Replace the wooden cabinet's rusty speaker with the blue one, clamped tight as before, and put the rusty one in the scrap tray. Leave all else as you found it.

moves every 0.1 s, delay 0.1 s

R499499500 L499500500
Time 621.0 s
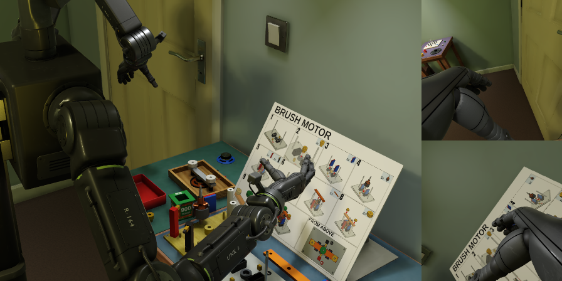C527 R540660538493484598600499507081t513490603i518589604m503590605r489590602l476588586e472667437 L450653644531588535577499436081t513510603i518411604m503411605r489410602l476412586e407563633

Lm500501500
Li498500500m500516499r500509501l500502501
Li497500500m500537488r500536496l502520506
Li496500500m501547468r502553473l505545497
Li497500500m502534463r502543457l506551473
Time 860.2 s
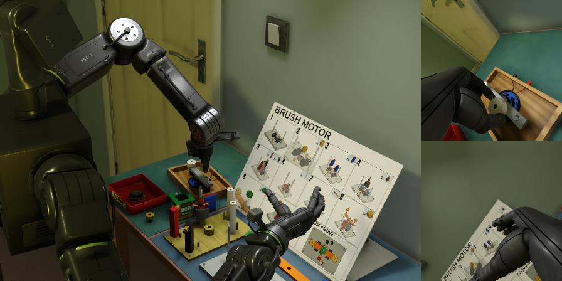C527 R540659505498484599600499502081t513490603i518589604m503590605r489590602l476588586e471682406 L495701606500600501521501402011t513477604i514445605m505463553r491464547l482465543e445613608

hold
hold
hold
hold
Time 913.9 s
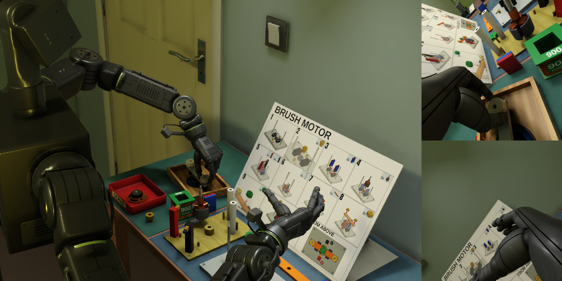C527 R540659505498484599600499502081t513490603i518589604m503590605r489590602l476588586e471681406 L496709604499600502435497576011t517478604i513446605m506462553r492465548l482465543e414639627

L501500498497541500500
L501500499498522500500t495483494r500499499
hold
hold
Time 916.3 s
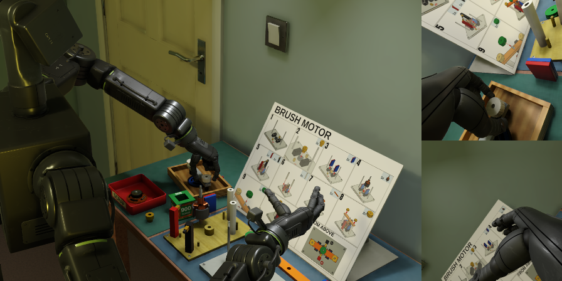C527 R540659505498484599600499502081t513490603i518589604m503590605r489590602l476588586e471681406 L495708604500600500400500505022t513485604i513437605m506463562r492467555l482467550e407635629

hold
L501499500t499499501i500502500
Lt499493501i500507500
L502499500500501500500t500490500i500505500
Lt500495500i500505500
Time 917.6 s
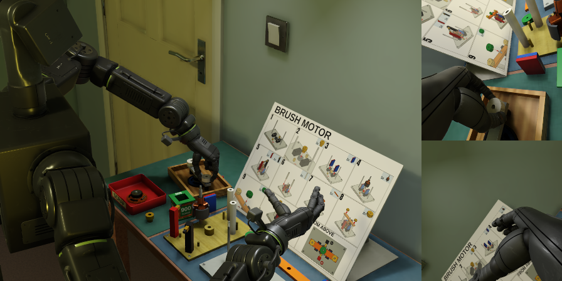C527 R540659505498484599600499502081t513490603i518589604m503590605r489590602l476588586e471681406 L496708604499600500406499535010t515476604i512444605m506463557r492466552l483466547e408634629

L500501499499542499500t498480493i504520493r500500498l500500498
L500501499499541499500t498477492i504522492m500500498r500500498
L500501498499535499500t498474490i503525490m500500498r500499498l500500498
L499501498499527500500t498473489i501526489
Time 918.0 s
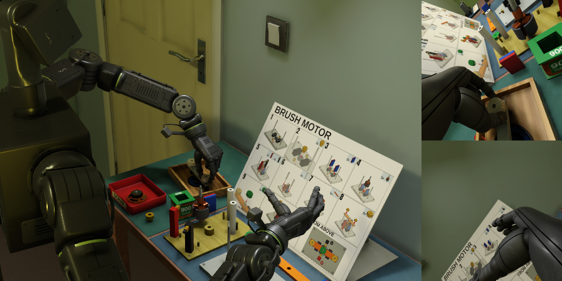C527 R540659505498484599600499502081t513490603i518589604m503590605r489590602l476588586e471681406 L496709605500600500430500572010t515477604i517445605m506463555r492466549l482466545e412639628

L499500498500517500500t499473489i500525489m500499498r500499499l500499499
L499501499500509500500r500499499
hold
L499501499
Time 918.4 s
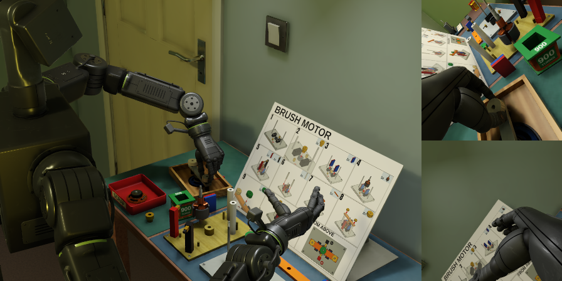C527 R540659505498484599600499502081t513490603i518589604m503590605r489590602l476588586e471681406 L496709604500600500445500583010t516476604i513445605m506462553r492465548l482465543e415642627

hold
hold
hold
L499500500500497500500t498486496i502513496
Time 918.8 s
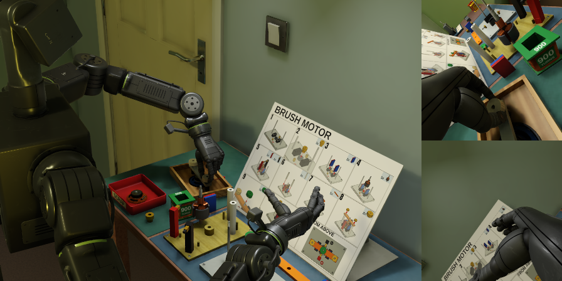C527 R540659505498484599600499502081t513490603i518589604m503590605r489590602l476588586e471681406 L496709604501600500445500584010t516476604i513445605m506462553r492465548l482465543e415642627

L499500500500493500500t501500500i500501500
Lt500501500i500499500
L498498499t500501500i500499500
L498491499500498501500t500501500i500499500
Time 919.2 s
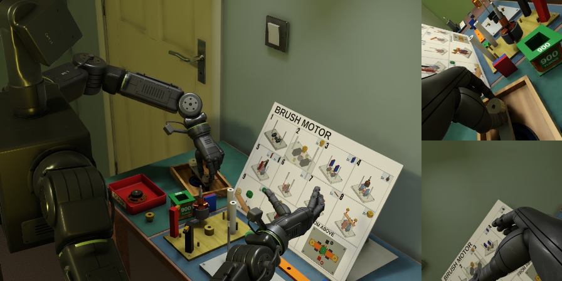C527 R540659505498484599600499502081t513490603i518589604m503590605r489590602l476588586e471681406 L496709604501600500441501581014t516479604i513443605m506462553r492465548l482465543e414641627

L498482499500497501500t500502500i500498500
L497474499498493503500t499509500i500492500m500501504r500500501l500500501e497486502
Re501501501 L496469498495487505500t498513500i500486500m500502506r500501505l500501504e493483503
L494469498493483507500t498517500i500483500m500502506
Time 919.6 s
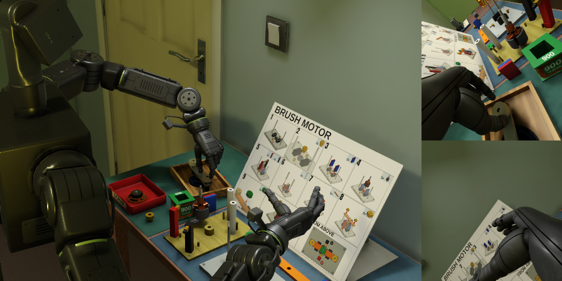C527 R540659505498484599600499502081t513490603i518589604m503590605r489590602l476588586e471681406 L496703604499600499437500578021t515484605i513437606m506463555r492465548l482465544e413639628

L493471497492481508500t498516500i500485500m499500505r500501502l500501502
L491473496492481508500m499499504r500500502l500500501
L490476496491481507500l500500501
L487478495491481507500
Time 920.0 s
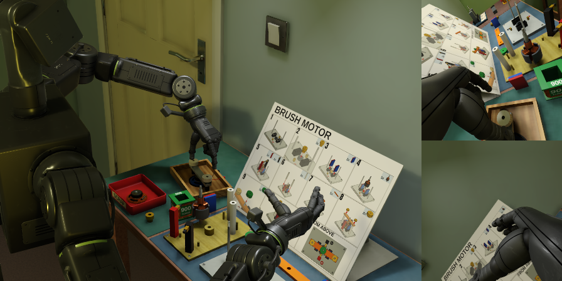C527 R540659505498484599600499502081t513490603i518589604m503590605r489590602l476588586e471681406 L493694603491599489422500563047t513501605i513420606m505463561r492466552l482466547e409634629

L485480494490481506500r500501503l501501503
L482481492490481506500
L480483491490481505500l500500501
L479485491491483504500
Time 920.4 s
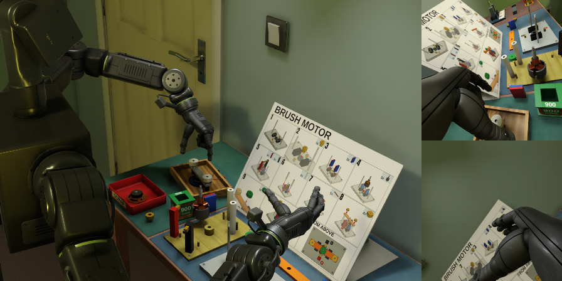C527 R540659505498484599600499502081t513490603i518589604m503590605r489590602l476588586e471681406 L489688601489597478412500548048t513502605i513420606m505463562r492466555l482467550e402632630

L480489491493487503500
L485493494495492502500l500500501
hold
hold
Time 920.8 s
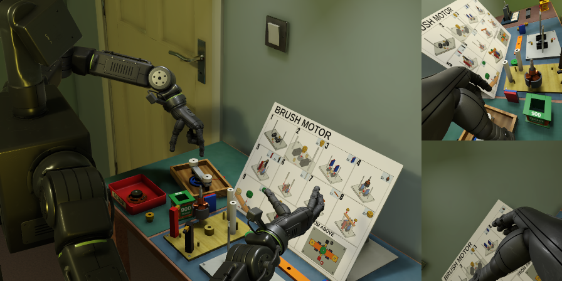C527 R540659505498484599600499502081t513490603i518589604m503590605r489590602l476588586e471681406 L483684598489594468405500532048t513502605i513420606m505463562r492467556l482467550e394631630

hold
hold
hold
hold
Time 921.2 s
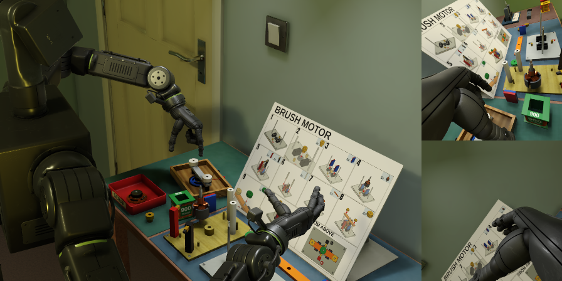C527 R540659505498484599600499502081t513490603i518589604m503590605r489590602l476588586e471681406 L483684598489594467405500532048t513502605i513420606m505463562r492467556l482467550e393631630

hold
hold
hold
hold
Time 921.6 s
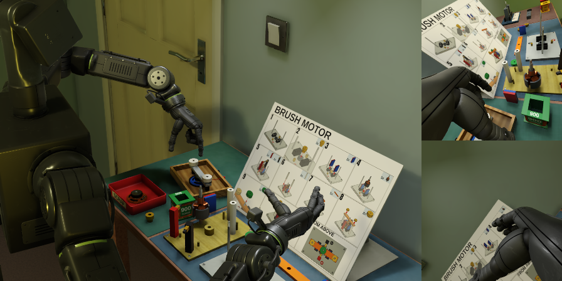C527 R540659505498484599600499502081t513490603i518589604m503590605r489590602l476588586e471681406 L483684598489594467405500532048t513502605i513420606m505463562r492467556l482467550e393631630

done
